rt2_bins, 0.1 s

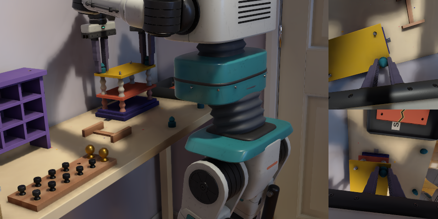R 521 -193 184, 0 0 -100, -99 -12 0, 25. L 572 1 185, 0 0 -100, -3 100 0, 25. Base. Camera -673 1049 510, 64 -71 -29, -75 -66 -4

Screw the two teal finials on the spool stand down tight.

0 128 128 128 128 128 89 255 128 128 128 128 128 89 255 128 128 128
